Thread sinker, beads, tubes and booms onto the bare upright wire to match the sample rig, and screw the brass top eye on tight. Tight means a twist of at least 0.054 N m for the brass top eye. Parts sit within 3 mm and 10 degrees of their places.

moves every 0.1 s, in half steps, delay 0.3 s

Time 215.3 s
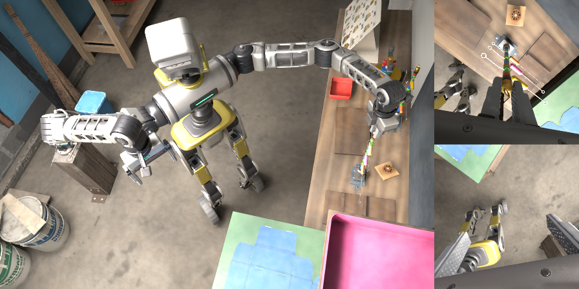C557 R417709359500600500417500445110e352674382 L591761404500600500500500400015e559721467

L502502499500602500500
L502502499499602498500
L502502499500602500500
L502502499500602500500
L502502499500600500500e500490500
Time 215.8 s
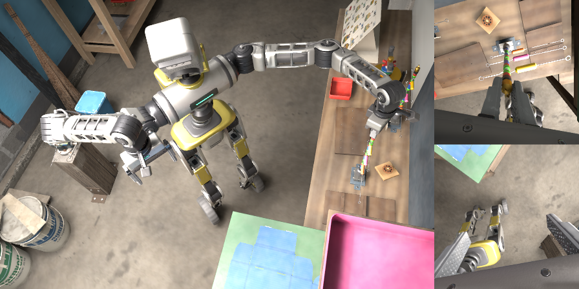C557 R417709359500600500417500445110e352674382 L591761404500600500419500441015e559721466

L502502499500600500500
L502502499498602501500
L502502499500602500500
L502502499500602500500
L502502499500602500500
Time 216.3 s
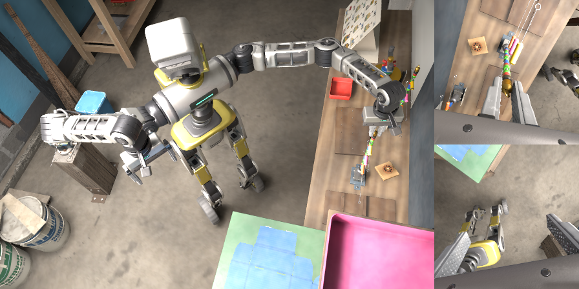C557 R417709359500600500417500445110e352673382 L591761404500600500405499530015e559720466

L502502499500602500500
L502502499500602500500
L502502499500602500500
L502502499500602500500
L502502499500602500500
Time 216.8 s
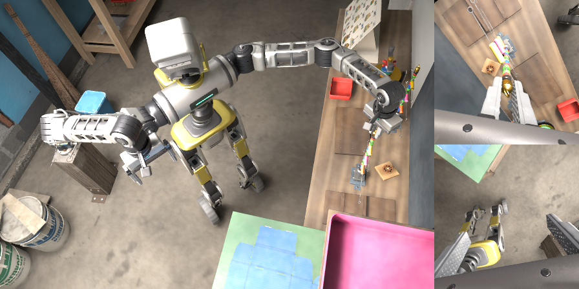C557 R417709359500600500417500445110e352673382 L591761404500600500468499595015e559720466

L502502499500600500500
L502502499500600500500
L502502499500596500500
L502502499500560500500
L502502499500522500500
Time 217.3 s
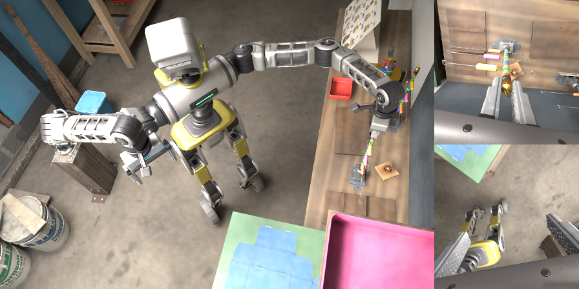C557 R417709359500600500417500445110e352673382 L591761404500600500557500582015e559720467

hold
hold
L502502499500500500511
hold
hold
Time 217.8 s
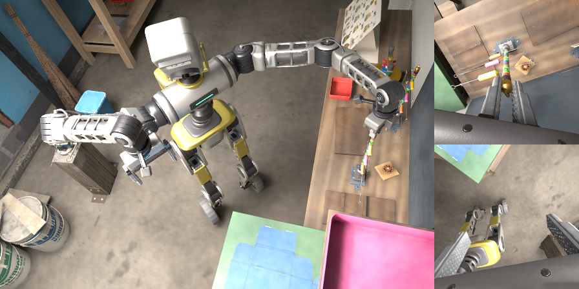C557 R417709359500600500417500445110e352673382 L591761404500600500577500564015e559720467

hold
L498500501500492500500
L500500500500458500500
L500500500500420500500
L500500500500400500500
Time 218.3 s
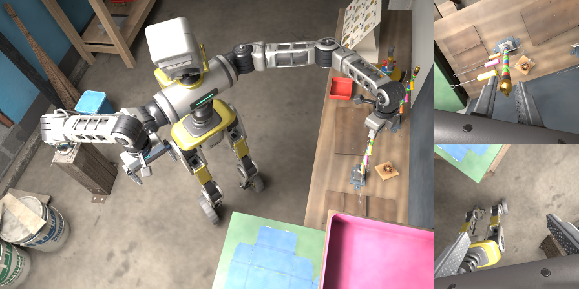C557 R417709359500600500417500445110e352673382 L591761404500600500576500565026e559720467

L500500500500398500500
L500500500500398500500
L500502500500398500500
L500502500500398500500e500496500
L500500500500398500500
